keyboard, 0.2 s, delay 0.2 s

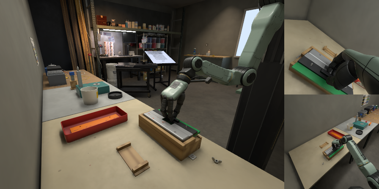R 138 300 538, -4 100 -4, -83 -5 -56, 12, tips 19 39 149, 31 70 150, 8 70 149, -14 52 67. Base. Camera 395, 0 34 94, 100 0 0

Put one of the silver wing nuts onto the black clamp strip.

> r13 z15 ring 0 -1 5
